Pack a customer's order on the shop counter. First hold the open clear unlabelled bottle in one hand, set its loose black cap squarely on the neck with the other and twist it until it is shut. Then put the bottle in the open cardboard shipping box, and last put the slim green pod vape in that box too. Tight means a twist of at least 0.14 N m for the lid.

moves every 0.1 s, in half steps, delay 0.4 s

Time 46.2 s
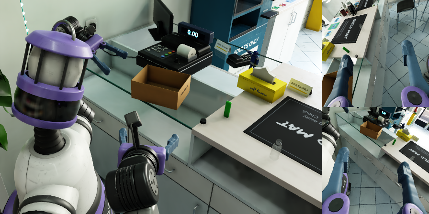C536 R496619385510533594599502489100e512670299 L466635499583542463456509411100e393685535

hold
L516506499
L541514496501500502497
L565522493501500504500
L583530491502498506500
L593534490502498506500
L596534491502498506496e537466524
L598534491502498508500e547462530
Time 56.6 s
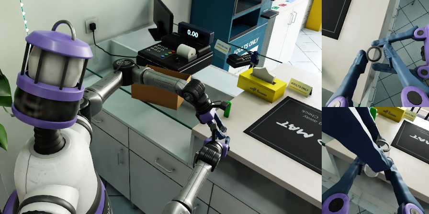C536 R567709491540531587591500458032e504696374 L567703490560579485475500403033e466666541

hold
hold
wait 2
L492488502
L478464505
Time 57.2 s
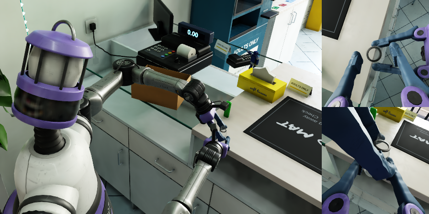C536 R567709491540531587591500458032e504696374 L567703490560579485475500403058e466666541

L466440519497494505500
L457426536491486513500
L461440564487472525500
L474470594484458536500
L484492605482450543497e511482495
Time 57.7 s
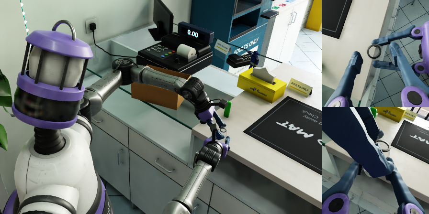C536 R567709491540531587591500458032e504696374 L565700490560579485475500403058e465665542

L490502604484446545500e524484490
L491518595490444543500e529486487
L492546582494442542500e537498484
L492570563499442538500e539510484
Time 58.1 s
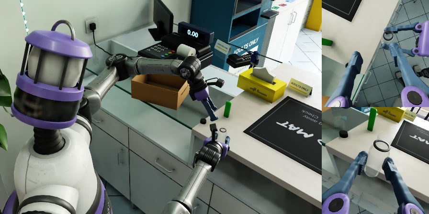C536 R567709491540531587591500458032e504696374 L557688504548587488496489401058e461662543

L495592539502448535500e536512483
L496588522504460526497
L496568514505472517500
L497544509505484509500
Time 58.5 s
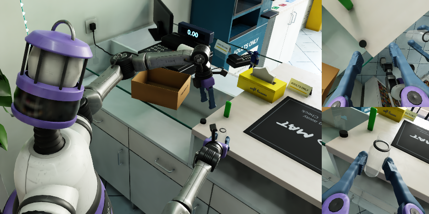C536 R567709491540531586591500458032e504696374 L555692524521598494541485410055e467659540

L499518504
hold
L502500499500500500500
hold
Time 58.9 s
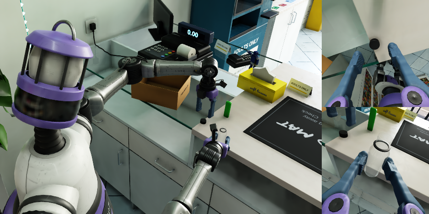C536 R567709491540531587591500458032e504696374 L554710531501600499569498428052e473662537

L500500500
L499510498500500500495
L499528498
L501538498500500500492
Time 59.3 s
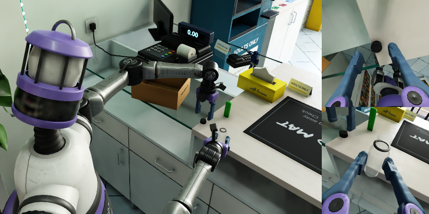C536 R567709491540531587591500458032e504696374 L554712531500600500571500430052e474663537

L501534498
L501522498
hold
hold
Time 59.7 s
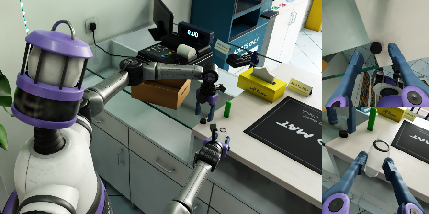C536 R567709491540531587591500458032e504696374 L554715531500600500571500430051e474664537

L500498500500500500476
hold
hold
hold
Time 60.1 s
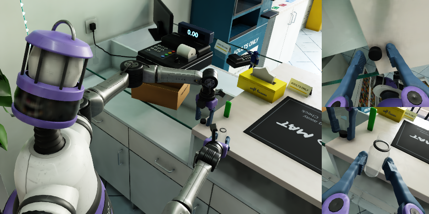C536 R567709491540531587591500458032e504696374 L554720531500600500571500430044e474666537

hold
L500500500500500500492
hold
hold
L501478498500498500500
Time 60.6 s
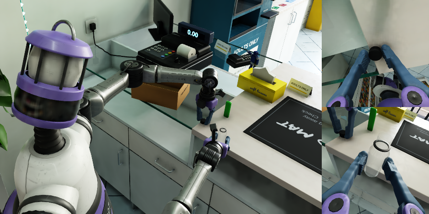C536 R567709491540531587591500458032e504696374 L554720531500600500571500430025e474666537

L502454493500492500500
L503430489500476500500
L505414482500458500500
L510410470500446500500
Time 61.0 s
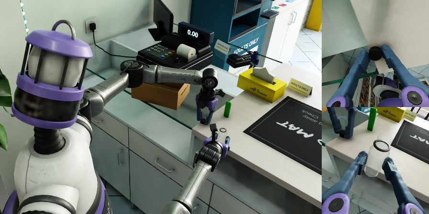C536 R567709491540531587591500458032e504696374 L554720531500600500571500430025e474666537

L514416456500438500500
L519434438500434500500
L523454426500434500500
L527474416500434500500e542478466
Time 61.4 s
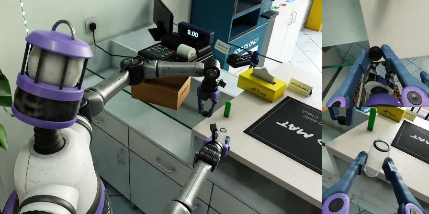C536 R567709491540531587591500458032e504696374 L555706528500600500583500444025e476661536

L527488410498434501500
L527498410498442501500
L525502417498452501500
L520504435500466500500
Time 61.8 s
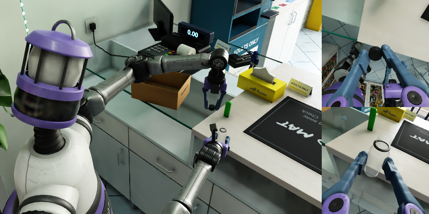C536 R567709491540531587591500458032e504696374 L559691515501600500599500490025e482656531

L515502454500480500500
L508502477500490500500
hold
hold
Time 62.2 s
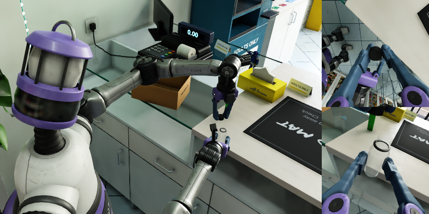C536 R567709491540531587591500458032e504696374 L564689496500600500594500533025e491654523

hold
L500508500
L500516500
R500500500 L500520500
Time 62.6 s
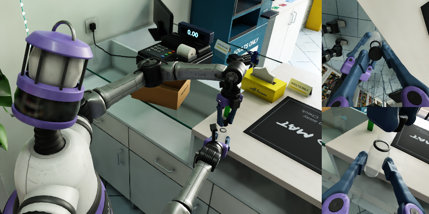C536 R567709491540531587591500458032e504696374 L566690490500600500591500542025e494653519

L500520500
L500518500
L500514500
L500508500
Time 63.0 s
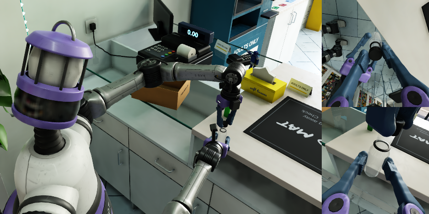C536 R567709491540531587591500458032e504696374 L566692490500600500591500542025e494654520

hold
hold
L500502500500526500500
L500504500500556500500
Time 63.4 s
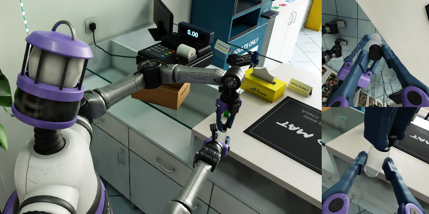C536 R567709491540531586591500458032e504696374 L566695490500600500591500542025e494656520

L500504500500578500500
L498504501500594500500
L500502500500600500500
L500504500500602500500
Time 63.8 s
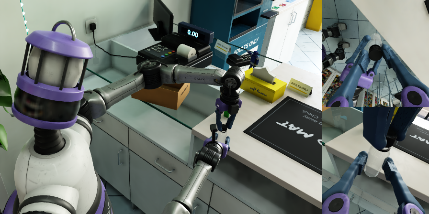C536 R567709491540531586591500458032e504696374 L566696490500600500596500529025e494656520

L500504500500602500500
L500504500500600500500
L500504500500600500500
L500504500500602500500
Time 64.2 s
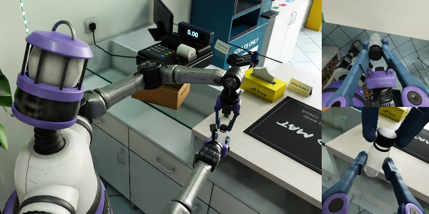C536 R567709491540531586591500458032e504696374 L566696490500600500592500460025e494657520

L500504500500602500500
L500504500500600500500e500496500
L500504500500600500500
L500504500500602500500
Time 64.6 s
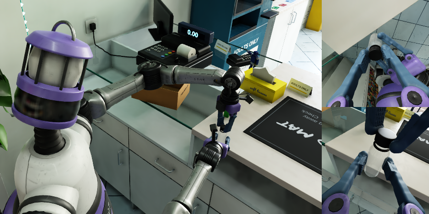C536 R567709491540531586591500458032e504696374 L566696490500600500539500408025e494657520

L500504500500602500500
L500504500500602500500
L500504500499602498500
L500504500499600498500
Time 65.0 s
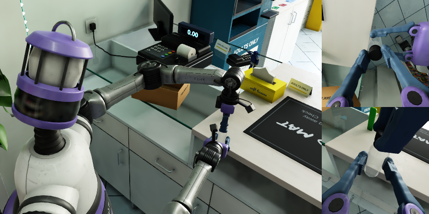C536 R567709491540531586591500458032e504697374 L566696490500600500464500407025e494657520

L500504500500600500500
L500504500502602499500
L500504500502602499500
L500504500500602500500
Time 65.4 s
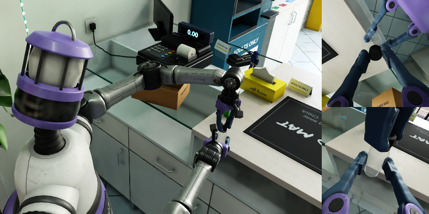C536 R567709491540531586591500458032e504697374 L566696490500600500409500457025e494657520

L500504500500602500500
L500504500500602500500e500496500
L500504500500600500500
L500504500500598500500
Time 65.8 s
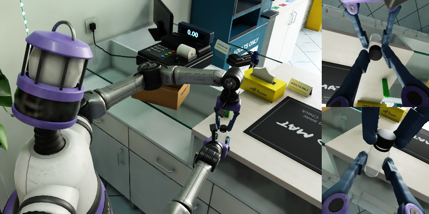C536 R567709491540531586591500458032e504696374 L566696490500600500405500532025e494658520

R500498500500500500500 L500502500500584500500
L500504500500566500500
L499504502500552500500
L501502502502540499500
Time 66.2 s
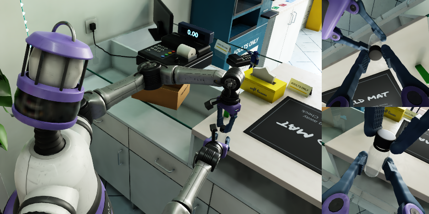C536 R567709491540531586591500458032e504697374 L566696490500600500453500588025e494657520

L501504504502524499500
hold
hold
R499498496500498500532 L499502504504502499500
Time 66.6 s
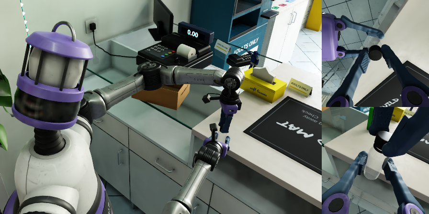C536 R567709491541531586590500457032e503697375 L566696489500600498496501600025e494658520

hold
hold
R499502496
hold
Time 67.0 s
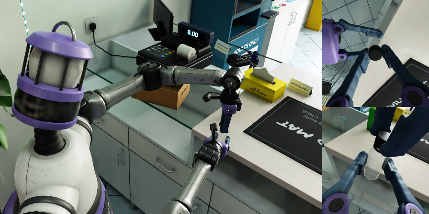C536 R567709491541531586590500457032e503697375 L566696489500600498503502600025e494658520

hold
R498500494 L500496500
R489492476 L497476505
R478484455498500501500 L495452510
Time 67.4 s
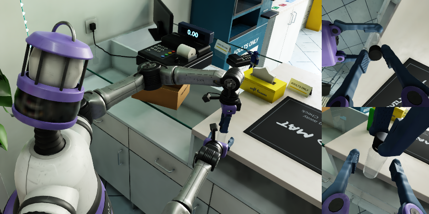C536 R567709491540531586591500458064e504697374 L566697490500600500504500600025e494658520

R473478446487500506500 L491426517502498499500
R473478446477502513500 L485410527503494497500e487448504
R473478454471504515500 L477410549507474488500e463442524
R476482461469504516500 L467420569508452479500
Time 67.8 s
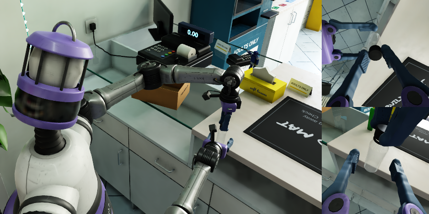C536 R565708487540531586591500458064e504699371 L566693491500600500504500600025e494657520

R479482465467504516500 L458446586506436473500
R480482469468504518500 L453470598505424469500
R479482471468504518500 L454486602499418469500
R478480469467504516500 L453496598493416471500
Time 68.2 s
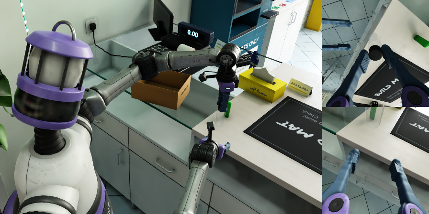C536 R559703476538549579590501456064e508699362 L562674499507600504489497599025e489647523

R477478467469504516500 L454500594488414474500
R475476468469506516500 L455500591481414479500
R474474468474504512500 L454500589477414480500
R477476472480502508500 L452500590476414482500
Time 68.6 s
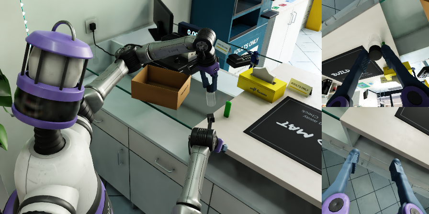C536 R554699469533570563588502452064e512690362 L552668520524596515436505577025e472648536

R488486483489502505500 L452500590473414487500
L451500592470414492500
L448502596469416501500
L446506596469418509500e494490500
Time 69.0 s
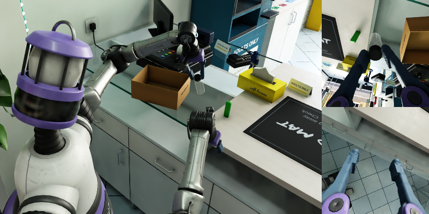C536 R549694462527585546586500449064e514679365 L541668541529594518405526519025e457654543

L447520594474424516500
L452540588477434520500
L462570568481452520500
L474594544489470518500
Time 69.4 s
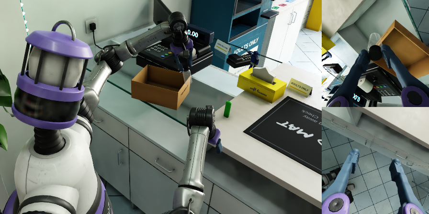C536 R548693460526586543586500449064e514677366 L530669562521597513416524452025e450656546

L486598521495486512500
L496590507
L500568500
L500546500
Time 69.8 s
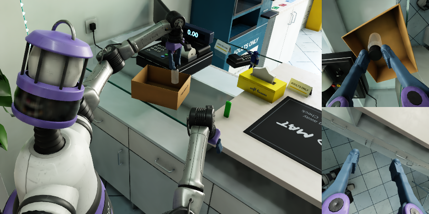C536 R548693460526586543586500449064e514677366 L520680579503600501443503418025e452655545

L500522500
hold
hold
hold
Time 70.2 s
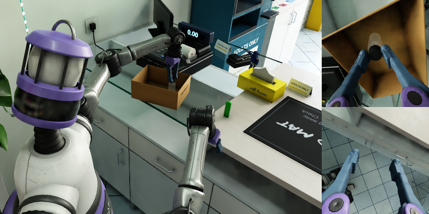C536 R548693460526586543586500449064e514677366 L519698581499600500446500416025e449660546

L500502500500500500523
hold
hold
hold
hold
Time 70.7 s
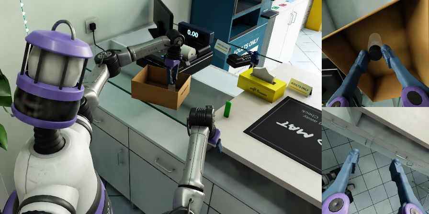C536 R548693460526586543586500449064e514677366 L519699581500600500446500416025e449661546

hold
L504484499
L507458496
L523442480501488498500
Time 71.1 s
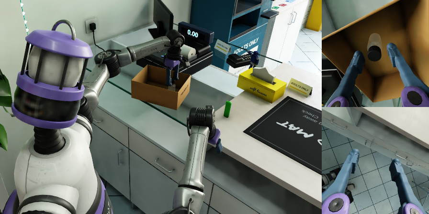C536 R548693460526586543586500449064e514677366 L519700581500600501446500416048e449661546

L548440460506470494500
L573456444509454489500
L586482434510442484500
L588498431509434481500
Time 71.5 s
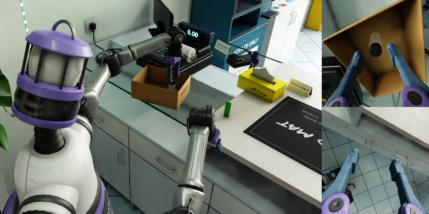C536 R548693460526586543586500449064e514677366 L520694580500600500447500415048e450660546

L586502434508432479500e531492486
L583504437508434477503
L581502437504434474500
L583502437504434472505
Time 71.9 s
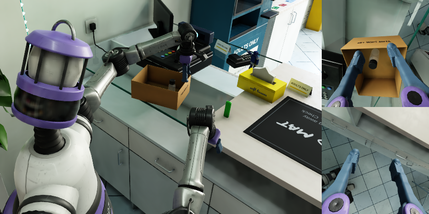C536 R548693460526586543586500449064e514677366 L537686567508599509483510402048e458657544

L588502433501436470500
L591512434499442471500
L586526446498450473500
L569538466499466482500
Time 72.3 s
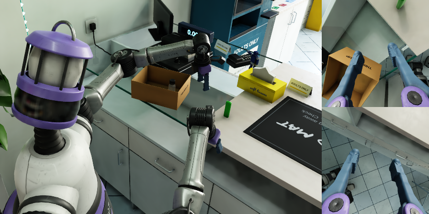C536 R548693460526586543586500449064e514677366 L555687553519596521535513407053e466656540

L544542493499484490500
L521534506501494496500
R498500501 L506516505
L502502499
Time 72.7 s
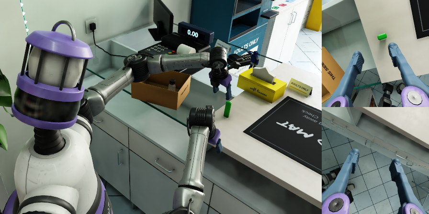C536 R548693460526586543586500449064e514677366 L574691540527592530571502429053e480656533

hold
hold
L504516505500502500500
L509532510500502500495
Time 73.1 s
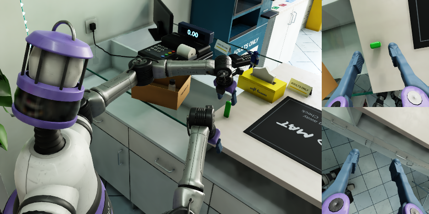C536 R548693460526586543586500449064e514677366 L579696540528591532574500433053e484659530

L512540511500502500500
L512540511499502498494
L509532510
L507522508
hold
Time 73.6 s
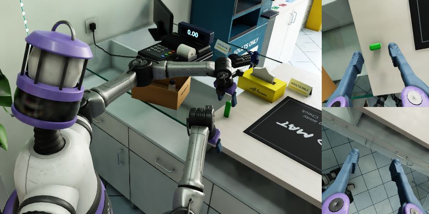C536 R548693460526586543586500449064e514677366 L580700541528591531574500432053e485660529

hold
L500500500500500500474
hold
L500500500
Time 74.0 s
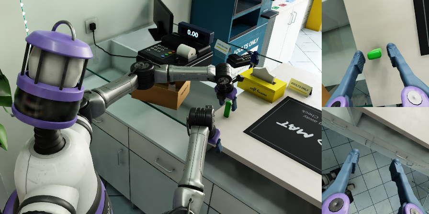C536 R548693460526586543586500449064e514677366 L582707543529590531573500432047e486663529

hold
hold
L500500500500500500496
hold
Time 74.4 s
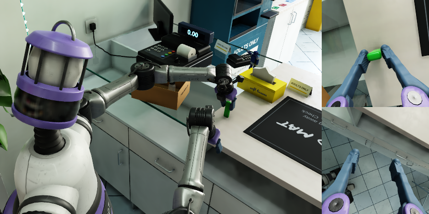C536 R548693460526586543586500449064e514677366 L582707543529591531573500432024e486663529

hold
L496474501
L491446505
L483420507
L476406511
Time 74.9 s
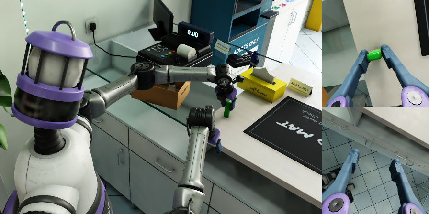C536 R548693460526586543586500449064e514677366 L582707543529591531573500431024e486663529

L462406518501498502500
L448414527501494502500e462466520
L428436537500492500500
L413458544498492501500
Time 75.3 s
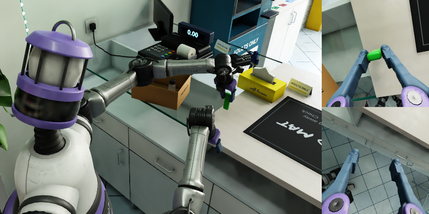C536 R548693460526586543586500449064e514677366 L579694544529590531573500431024e485659529

L404480548498490501500
L402494549499488502500
L402500549501488502500
L400502550501490502500
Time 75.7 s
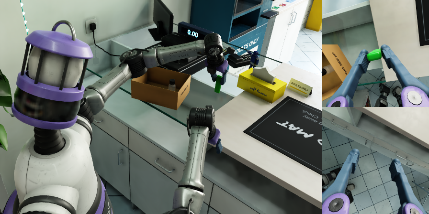C536 R548693460526586543586500449064e514677366 L566677551528590532576500435024e476653534

L400502550498488501500
L402500549498488501500
L402500549501488502500
L402500549501490502500
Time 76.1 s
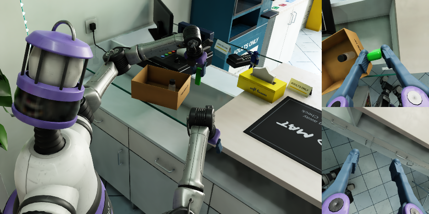C536 R548693460526586543586500449064e514677366 L544676562525591534581500441024e459656543

L400500550500490500500
L402504549500490500500
L405518546500490500500
L413538544501492502500e428530489
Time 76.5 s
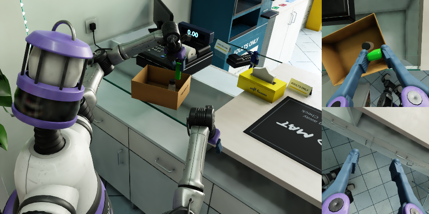C536 R548693460526586543586500449064e514677366 L522676573522591536586500448024e441660547

L431564536501494502500e433532487
L455586524e436528484
L476596511e454518487
L490590503
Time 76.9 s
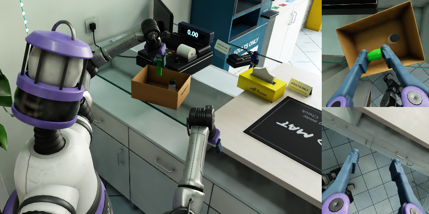C536 R548693460526586543586500449064e514677366 L501679583520591538589500455024e423666547

L498572501
L500548500
L499524498
hold
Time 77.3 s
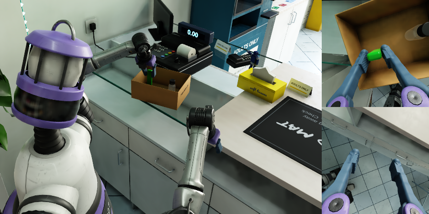C536 R548693460526586543586500449064e514677366 L492698588518591538590501456024e410671544

hold
hold
L502502499500500500525
hold
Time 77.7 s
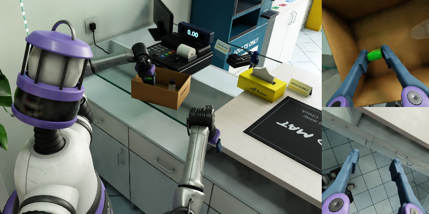C536 R548693460526586543586500449064e514677366 L492706588518590538590500456024e407672543

hold
L501500502
L498496501
L496478493
L493460483
